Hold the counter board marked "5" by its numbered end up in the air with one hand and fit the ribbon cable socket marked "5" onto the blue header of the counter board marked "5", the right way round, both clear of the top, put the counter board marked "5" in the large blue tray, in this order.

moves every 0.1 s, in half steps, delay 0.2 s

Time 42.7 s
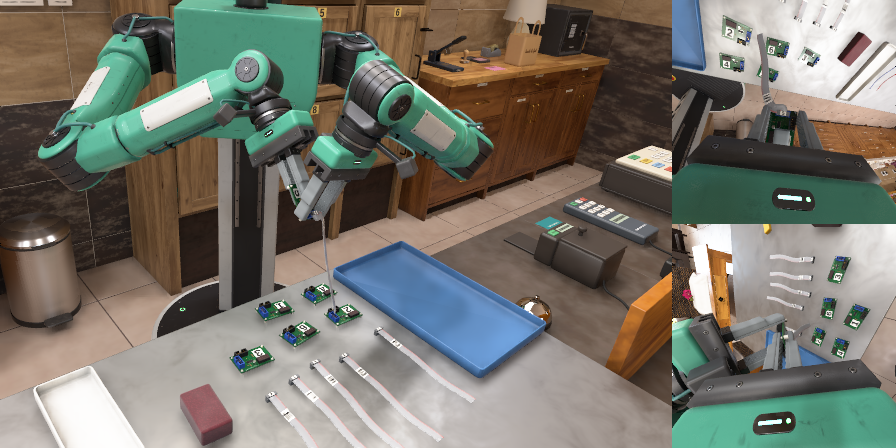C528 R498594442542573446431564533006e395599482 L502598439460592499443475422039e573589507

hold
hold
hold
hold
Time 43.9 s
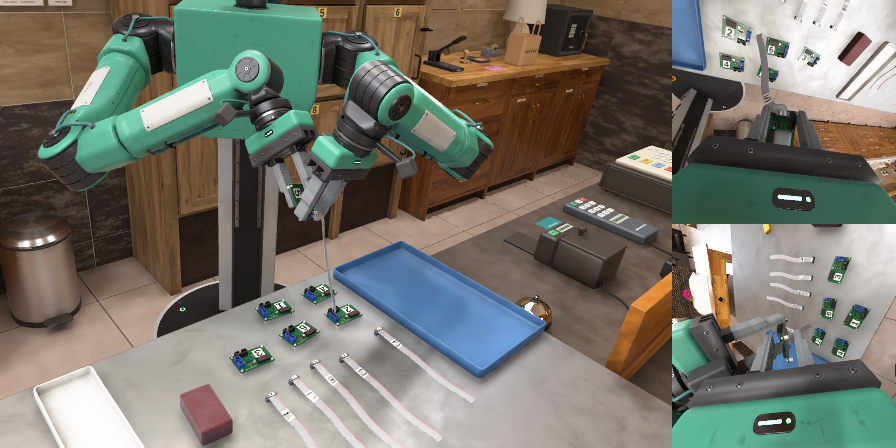C528 R498594442542573446431564533036e395599481 L502598439460592499443474422039e573589507

R493490507 L499498502
R484476518 L503498502498500499500
R478462529 L517498506497502493500
R472454537 L533498511493502489500
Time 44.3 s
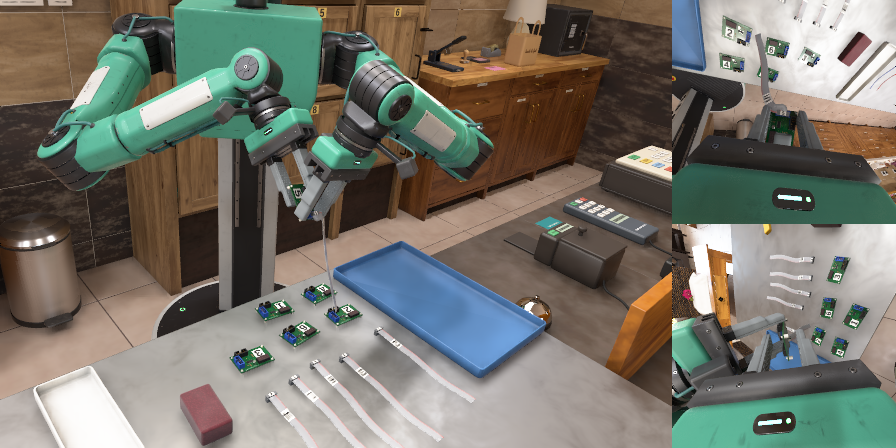C528 R498593443542573446431564533036e394599481 L502598439460592499443474422039e573589507

R473454535 L556500516490504482500e540474522
R478460529 L578500518487506475500e554466534
R487476520 L591500521484506473500
R494488510 L597502522483506471500
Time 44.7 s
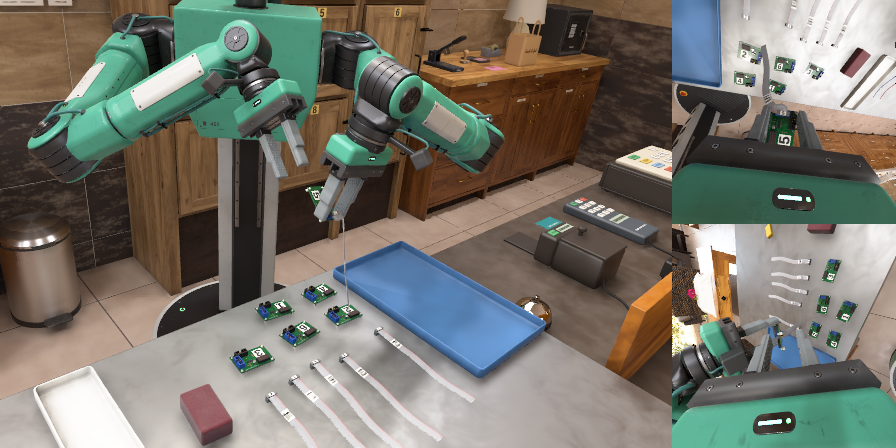C528 R492583450542572446431565533036e392595480 L512599442471595494438476425039e579586511

L601500523484506469500
L597498522484506469500
R496498502 L596498524484506469500
R496498502 L597498525484506469500
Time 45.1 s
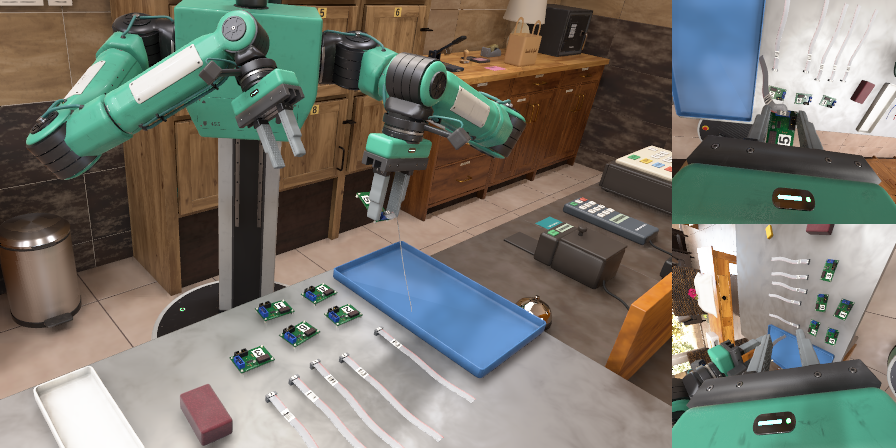C528 R491581452542573446431564533036e391593480 L534599446492598482430482431039e592581521

L599496523484506469500
L599496523484506469500
L590504522483506471500
L578512522484506473500
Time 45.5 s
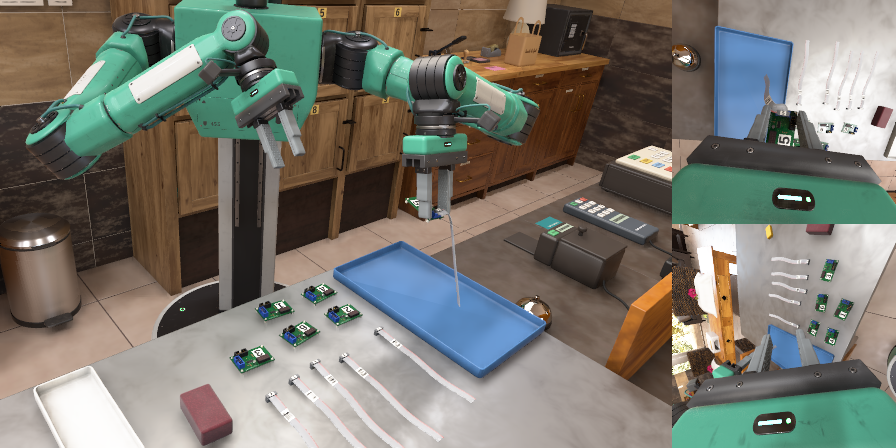C528 R491581452542573446431564533036e391593480 L556599451514594470424491436039e602578534

L559526522489504479500
L535546524492504486500
L505562526495502492500
L483574532498500496500
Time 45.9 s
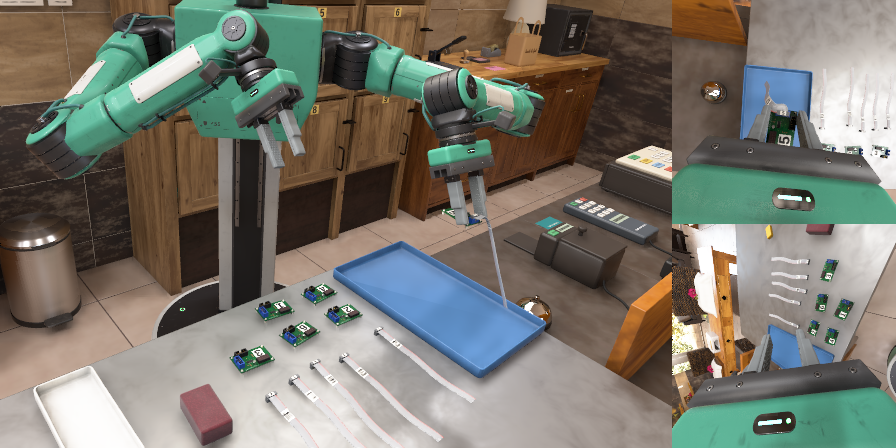C528 R491581452542573446431564533036e391593480 L572604456529587460420499440039e610578549

L471578536
L466574540
L463572545e499518509
L461570544e500518507
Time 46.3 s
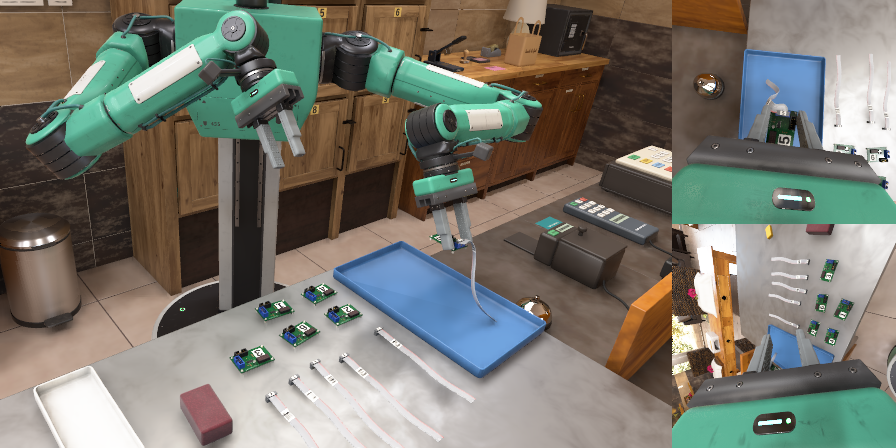C528 R491581452542573446431564533036e391593480 L569621463531585458420500440039e612583555

L464570543
L466566540
L470558533
L477548526
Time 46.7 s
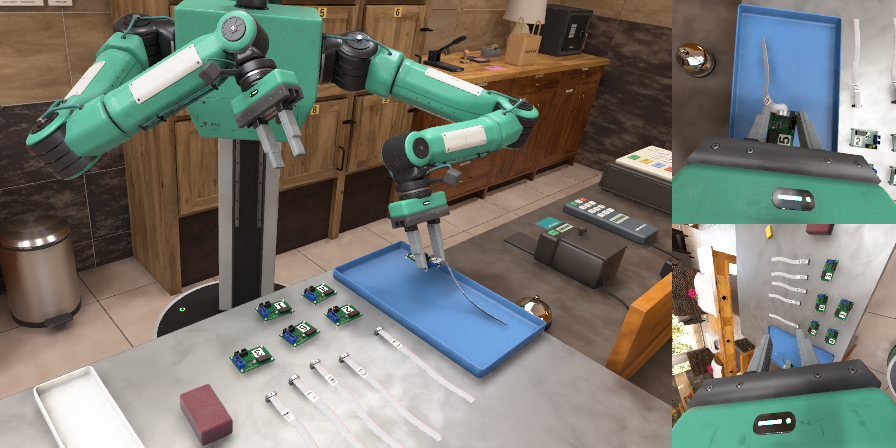C528 R491581452542573446431564533036e391594480 L561637472531585458420500440039e612587557

L484538518
L491526511
L495516504
L498512503
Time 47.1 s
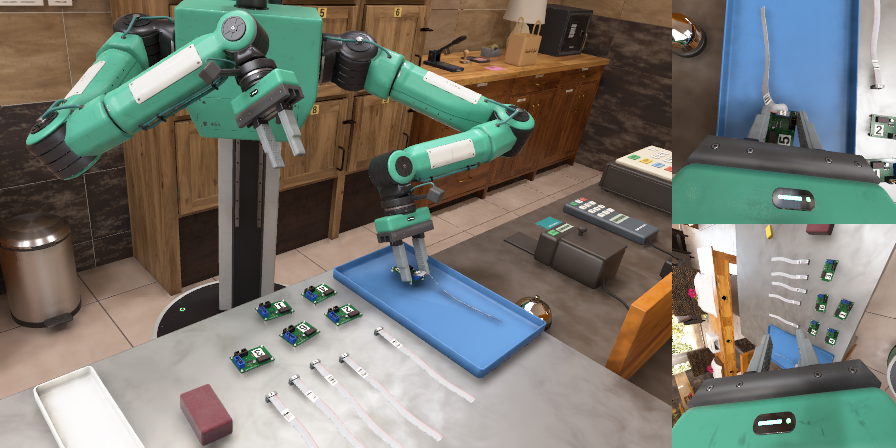C528 R491581452542573446431564533036e391593480 L557648477531585458420500440039e611592558

L498508503
hold
hold
L499500502500500500511
hold
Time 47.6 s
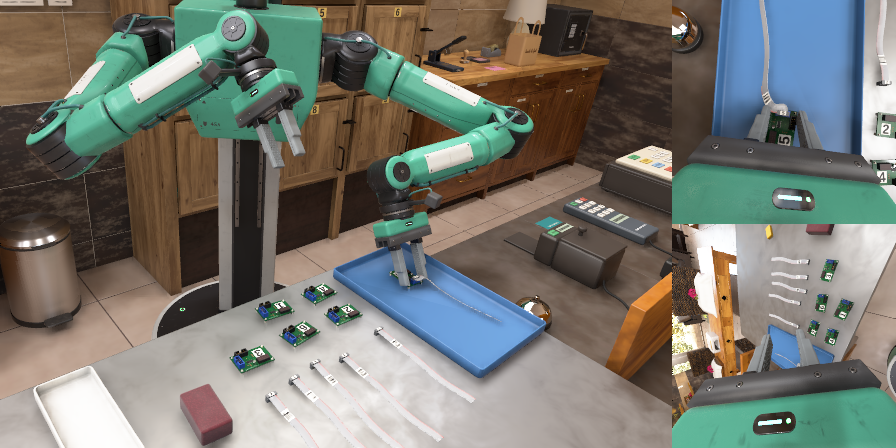C528 R491581452542573446431564533036e391593480 L557650477531585458420500440039e611593558

hold
hold
L498494503
L495482504
L493464507
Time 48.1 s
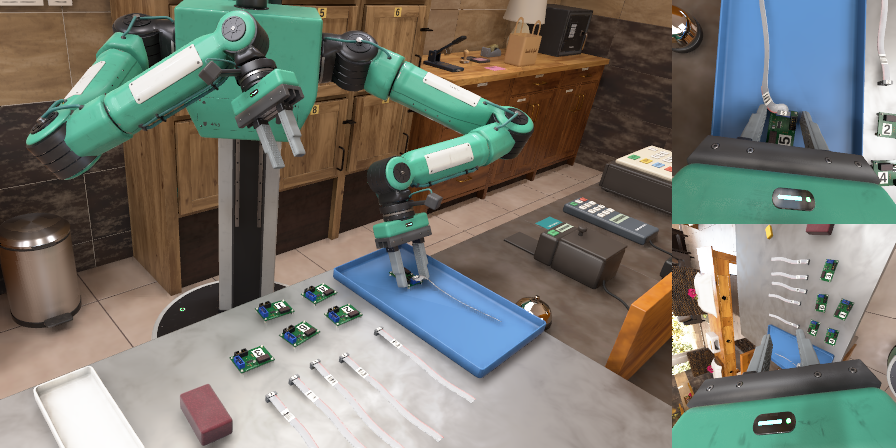C528 R491581452542573446431564533036e391593480 L557651477531585459420500440050e611593558

L489444514
L486426519e505476496
L481416523e504470490
L480414525
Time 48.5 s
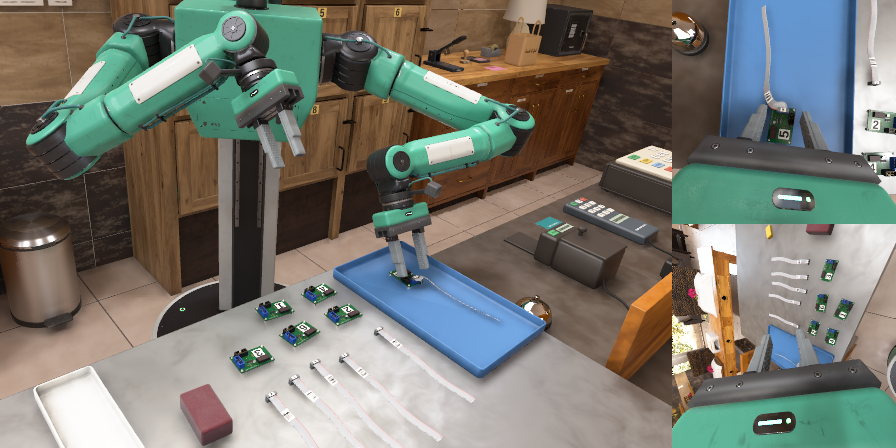C528 R491581452542573446431564533036e391593480 L556643479531585458420500440050e612591558

L485428521
L489448514
L493474507
hold
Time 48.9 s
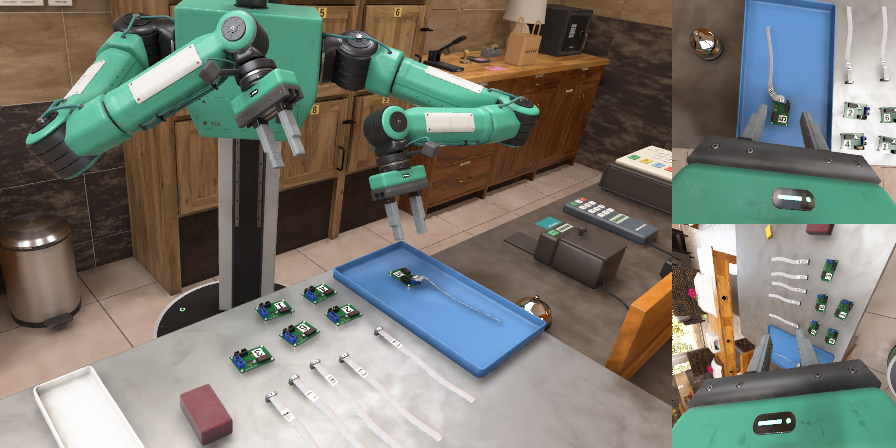C528 R491581452542573446431564533036e391593480 L552626484531585458420500440050e612586557

hold
hold
L498498503
hold
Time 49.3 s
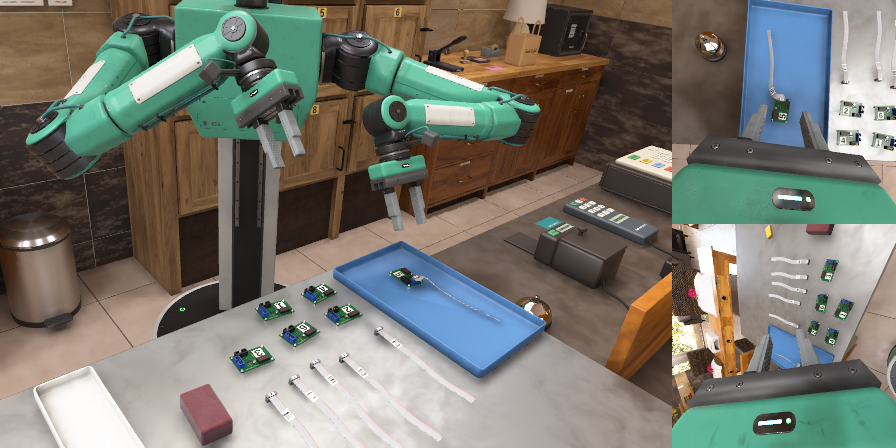C528 R491581452542573446431564533036e391593480 L551623484531585458420500440050e612585556

hold
hold
hold
hold
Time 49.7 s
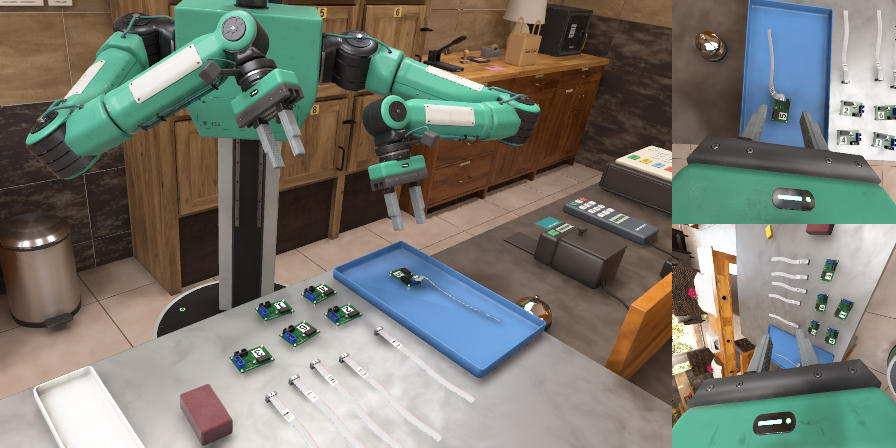C528 R491581452542573446431564533036e391593480 L551623485531585459420500440050e612585556

hold
hold
hold
hold
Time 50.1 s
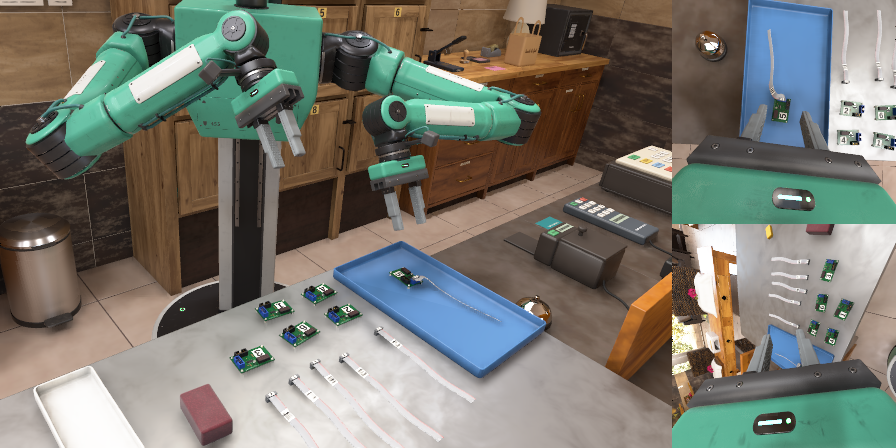C528 R491581452542573446431564533036e391593480 L551623485531585459420500440050e612585556

done
